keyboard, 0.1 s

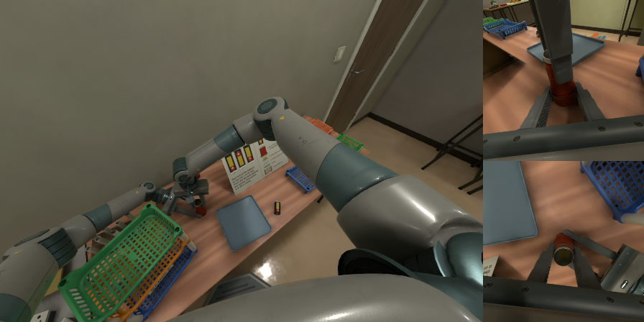R -197 694 341, 0 100 0, -99 0 -13, 39. L -199 758 341, 87 47 -13, -15 0 -99, 48. Base. Camera 777, 0 75 66, 100 0 0

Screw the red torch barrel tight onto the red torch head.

R> e11 x10 L> x10
